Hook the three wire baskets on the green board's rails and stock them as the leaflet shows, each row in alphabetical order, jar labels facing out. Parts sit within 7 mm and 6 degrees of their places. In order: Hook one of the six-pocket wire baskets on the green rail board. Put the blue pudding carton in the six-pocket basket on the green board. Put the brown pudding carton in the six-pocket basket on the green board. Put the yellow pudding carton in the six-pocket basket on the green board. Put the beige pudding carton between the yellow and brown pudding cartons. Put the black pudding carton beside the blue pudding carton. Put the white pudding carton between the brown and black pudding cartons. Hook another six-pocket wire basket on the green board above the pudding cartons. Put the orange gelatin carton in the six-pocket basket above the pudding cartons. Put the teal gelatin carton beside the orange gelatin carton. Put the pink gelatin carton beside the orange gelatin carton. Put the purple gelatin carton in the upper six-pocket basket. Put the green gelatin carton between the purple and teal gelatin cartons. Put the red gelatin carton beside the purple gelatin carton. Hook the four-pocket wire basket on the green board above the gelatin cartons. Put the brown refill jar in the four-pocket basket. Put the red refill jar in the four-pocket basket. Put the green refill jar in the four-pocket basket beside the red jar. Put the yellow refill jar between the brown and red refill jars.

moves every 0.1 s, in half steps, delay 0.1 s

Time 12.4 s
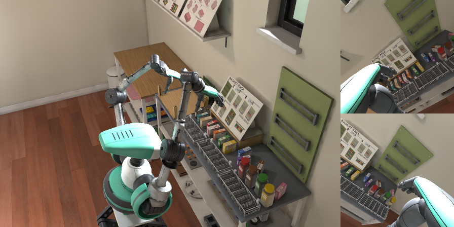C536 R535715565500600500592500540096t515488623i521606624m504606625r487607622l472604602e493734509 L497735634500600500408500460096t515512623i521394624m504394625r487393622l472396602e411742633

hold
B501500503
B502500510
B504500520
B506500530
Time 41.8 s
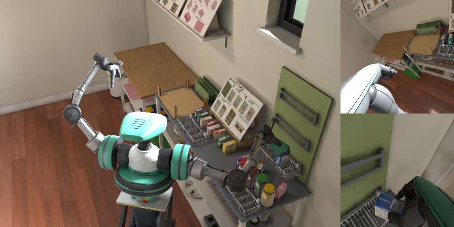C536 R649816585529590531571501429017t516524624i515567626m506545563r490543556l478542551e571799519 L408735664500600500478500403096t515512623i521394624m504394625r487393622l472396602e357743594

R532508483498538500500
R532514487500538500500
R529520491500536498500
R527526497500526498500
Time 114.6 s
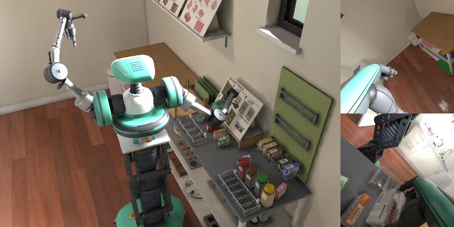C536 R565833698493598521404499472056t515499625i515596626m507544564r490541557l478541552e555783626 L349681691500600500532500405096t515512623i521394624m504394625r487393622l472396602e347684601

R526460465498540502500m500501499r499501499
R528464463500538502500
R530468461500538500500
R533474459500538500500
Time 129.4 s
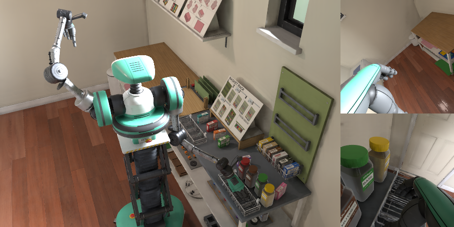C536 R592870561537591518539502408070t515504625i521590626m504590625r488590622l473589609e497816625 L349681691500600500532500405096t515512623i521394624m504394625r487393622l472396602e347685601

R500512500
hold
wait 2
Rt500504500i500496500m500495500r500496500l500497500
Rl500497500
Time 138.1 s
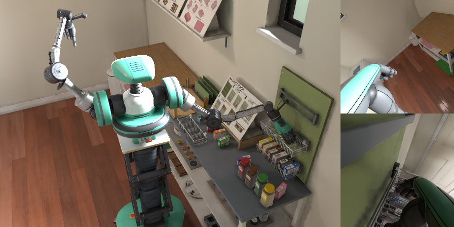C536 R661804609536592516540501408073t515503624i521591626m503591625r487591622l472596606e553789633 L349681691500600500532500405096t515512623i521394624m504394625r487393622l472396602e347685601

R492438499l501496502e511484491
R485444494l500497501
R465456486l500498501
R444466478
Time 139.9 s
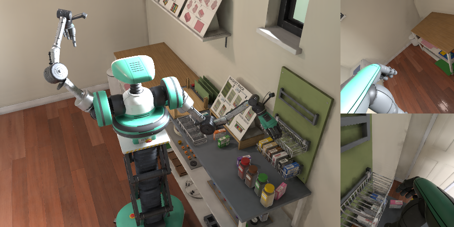C536 R635786599535592516540501408073t515503624i521591626m504590625r487591622l472592608e545797629 L349681691500600500532500405096t515512623i521394624m504394625r487393622l472396602e347685601

Rt500488499i495512498m502462456r502454458l507448478
Rt500491498r502469450l505457455
Rt500496499m501495483r501489467l502483455
Rm500498493l499500475
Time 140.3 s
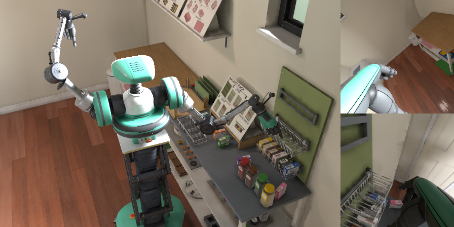C536 R635786599535592516540501408070t515490624i516605624m506544583r489541580l479539586e545797629 L349681691500600500532500405096t515512623i521394624m504394625r487393622l472396602e347685601

Rm500500495r500501497l500501494
Rr501500498l501500498
R498500502500498500500t500502501i500497501
R489508513500486500500t500508501i500492501r500500499
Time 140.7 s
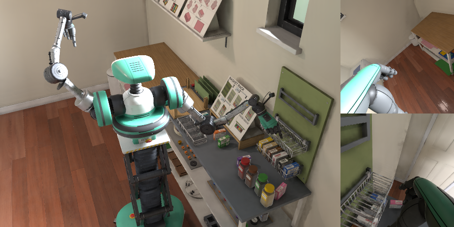C536 R635786599535592516540501408071t515488623i515604624m506544575r490540567l479538561e545797629 L349681691500600500532500405096t515512623i521394624m504394625r487393622l472396602e347685601

R477516524500474500500t500512501i500488501e472522495
R470520531500466500500t500513501i500490500
R468522535500464502500
R468524537500462502500i499493499
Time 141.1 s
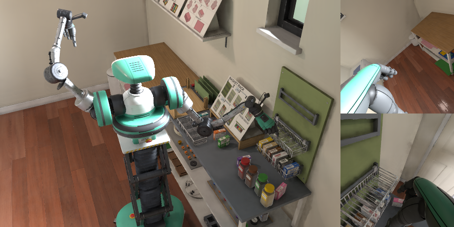C536 R631789603532592522554501416053t515499626i515591626m506544574r490540566l479538560e540801628 L349681691500600500532500405096t515512623i521394624m504394625r487393622l472396602e347685601

R468524537500462500500t500503498i500490499
R470522535500462500500t500508499i500489500
R470522535500462502500t500510500i500495500
R470522537500464502500t500506500
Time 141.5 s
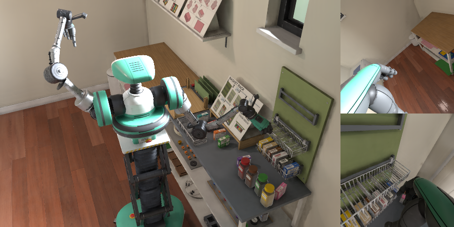C536 R624794611525592529575500434040t515507624i515580625m506544574r490540566l479539560e532806629 L349681691500600500532500405096t515512623i521394624m504394625r487393622l472396602e347685601

R470524537500464502500t501508500i501490499m500500499r500500499l500501499
R470522537500462502500t500499500i500498500m501500500r501500500l500501500
R470522537500462502500t500503500i500499500m501500500r500500501
R470524539500462500500t500509499i500493499m500500499r500500499l500500499
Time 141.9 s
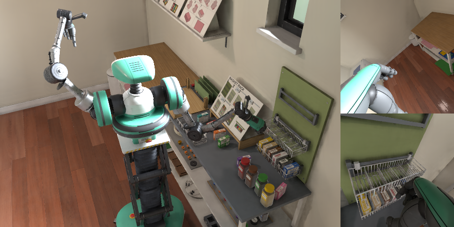C536 R617799620515593534590501457028t515515624i516573625m506544574r490540566l479539559e526810629 L349681691500600500532500405096t515512623i521394624m504394625r487393622l472396602e347685601

R470524539500462500500t501521496i502481496m500500497r500500497l500500497
R470524537500464502500t500501500i500501500m499500500r499500500l500499500
R470522537500464502500t499493501i499510502r500500501l500500501
R471522539502462500500t499490502m500500502r500500502
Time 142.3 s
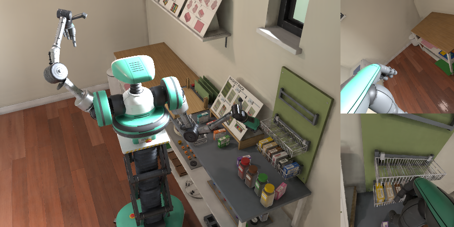C536 R610804628505593536599501484011t516528623i516563623m506544572r490540564l479539558e520812629 L349681691500600500532500405096t515512623i521394624m504394625r487393622l472396602e347685601

R471522539500462500500
R470522539500462502500
R470522539500462502500
R470524539500462500500
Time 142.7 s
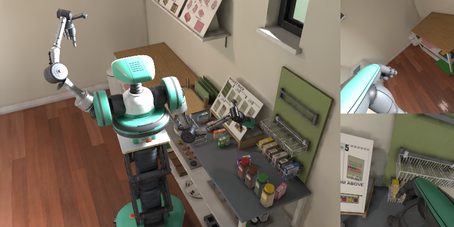C536 R603809636495593536599501512027t515518625i515576626m506544574r490540566l478539559e516813629 L349681691500600500532500405096t515512623i521394624m504394625r487393622l472396602e347685601

R470524539500464500500
R469524541500464500500
R471522541500462500500
R469522541500462500500
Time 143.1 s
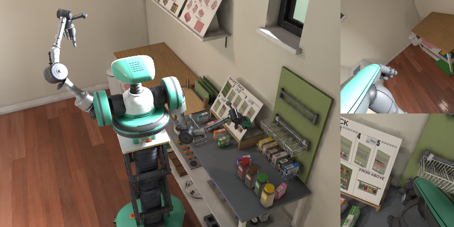C536 R596814645486593533592500538027t515518625i515576626m506544574r490540566l478539559e512814628 L349681691500600500532500405096t515512623i521394624m504394625r487393622l472396602e347685601

R470522539500464500500
R470524539500464500500
R470524539500462500500
R471522541500462500500
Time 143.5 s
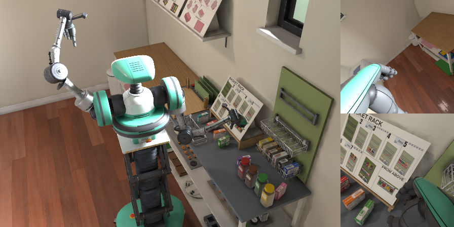C536 R589819653478594528578500562027t515518625i515576626m506544574r490540566l478539559e510815627 L349681691500600500532500405096t515512623i521394624m504394625r487393622l472396602e347685601

R471522541500462500500
R471524541500464500500
R471524541500464500500
R471526541500462500500
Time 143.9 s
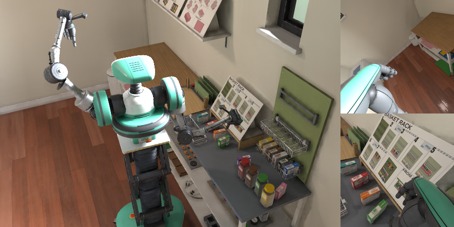C536 R582824662472594520558500582027t515518625i515576626m506544574r490540566l478539559e509815627 L349681691500600500532500405096t515512623i521394624m504394625r487393622l472396602e347685601

R471526541500462500500
R473526543500464498500
R475526543500464498500e510494483
R477528542500462498500e517490470
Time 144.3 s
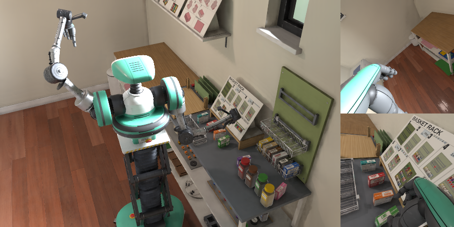C536 R576830670468594511533500594027t515518625i515576626m506544574r490540566l478539559e510815627 L349681691500600500532500405096t515512623i521394624m504394625r487393622l472396602e347685601

R477530542500462500500e523488470
R479530542500464500500e529486477
R481532542502464498500e532484483
R487534543502464498500e540484488
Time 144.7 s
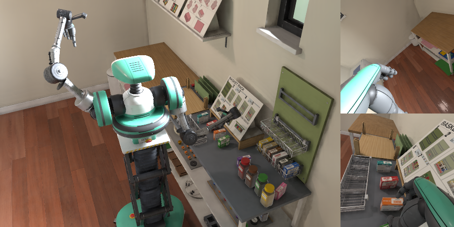C536 R571836679467594502505500600027t515518625i515576626m506544574r490540566l478539559e515812621 L349681691500600500532500405096t515512623i521394624m504394625r487393622l472396602e347685601

R491536541502464500500e545482497
R498540540500464500500e547484513
R506540537500466498500
R515540528502478498500
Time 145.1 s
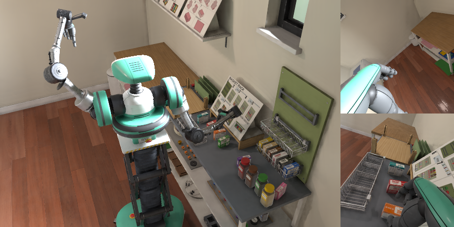C536 R568844687468595493478500598027t515518625i515576626m506544574r490540566l478539559e525808621 L349681691500600500532500405096t515512623i521394624m504394625r487393622l472396602e347685601

R522534521
R515520510500498498500
hold
hold
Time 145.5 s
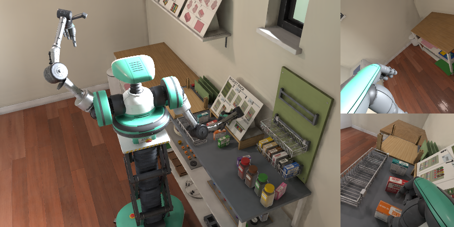C536 R572851692470595490468499595027t515518625i515576626m506544574r490540566l478539559e530807626 L349681691500600500532500405096t515512623i521394624m504394625r487393622l472396602e347685601

R500498500
R500502500
R500514500
R500528500
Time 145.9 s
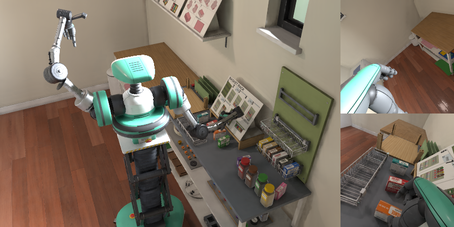C536 R572851692470595491468499595027t515518625i515576626m506544574r490540566l478539559e530807626 L349681691500600500532500405096t515512623i521394624m504394625r487393622l472396602e347685601

R500536500502500500500
R498538498
R498532498
R498524498
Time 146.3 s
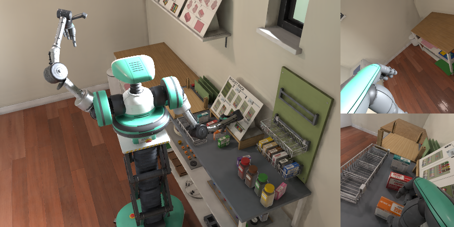C536 R572858692470595491468498595027t515518625i515576626m506544574r490540566l478539559e530807627 L349681691500600500532500405096t515512623i521394624m504394625r487393622l472396602e347685601

R500512500
R500504500
hold
hold
